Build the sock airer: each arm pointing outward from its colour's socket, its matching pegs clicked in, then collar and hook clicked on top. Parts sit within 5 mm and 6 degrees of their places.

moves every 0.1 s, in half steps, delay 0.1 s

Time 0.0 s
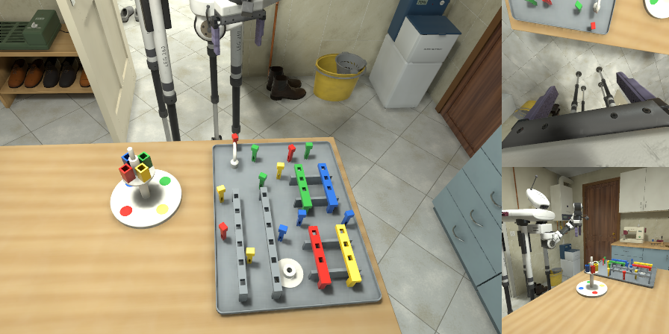C551 R499619446500600501410500456110e554592510

hold
R500494500
R500480500e500482500
R500464500e500464500
R500450500e500452500
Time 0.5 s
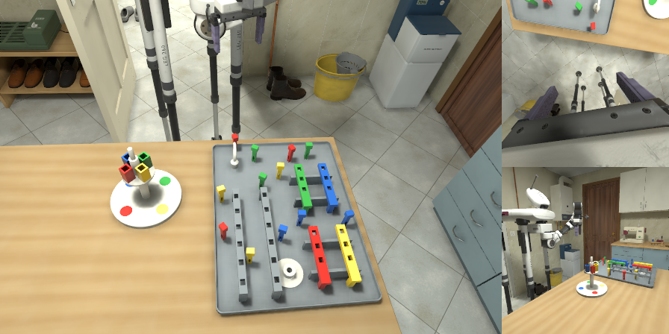C551 R499616446500600501410500456110e554591510

R500446500e498452499
R500450500e498454499
R500460500e500458500
R500472500e503462502
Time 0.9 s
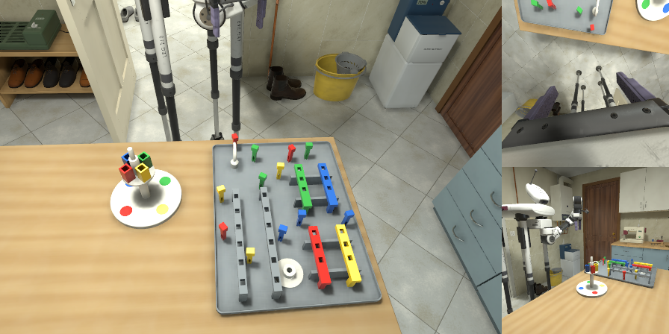C551 R499606446500600501410500456110e553581510

R500486500
hold
hold
hold
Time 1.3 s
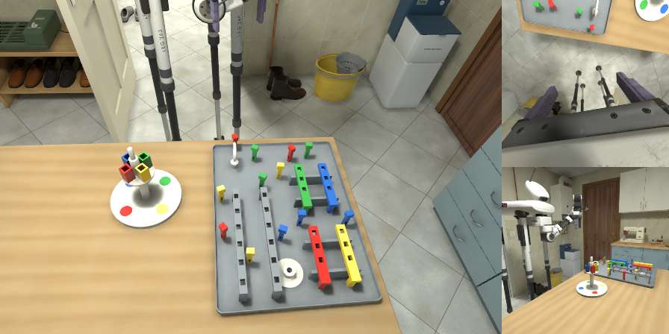C551 R499603446500600501410500456110e554576510

hold
hold
B503504497
B507510491
B512517484
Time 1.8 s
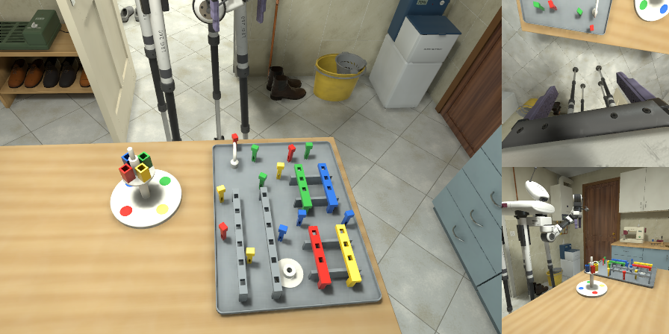C551 R499603446500600501410500456110e554576510

B517522478
B521528473
B525533469
B528537465
